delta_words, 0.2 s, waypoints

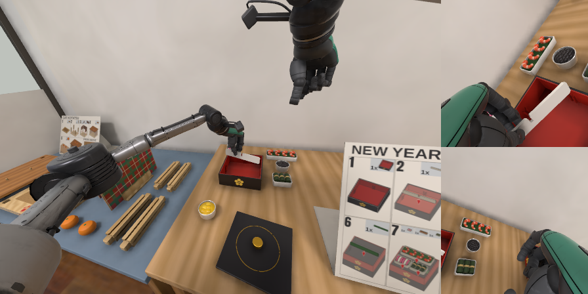R 182 96 362, 2 100 0, 61 -1 79, 26, tips 16 18 107, 16 75 107, 6 44 74, -10 40 66, -21 39 60. L 43 327 534, 2 100 4, -68 5 -73, 0, tips 15 -39 124, 20 -54 125, 4 -52 125, -13 -48 121, -28 -50 109. Base. Head 23 19. Camera 436, -4 49 87, 100 8 0

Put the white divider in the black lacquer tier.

R right 0 open 1t500500500i500500500m500500500r500500499l500500499 L right 1 down 14 near 5 tipaway 1 cw 1 tipright 2t500484494i500510496m500503499r501502499l500499500 B500500500
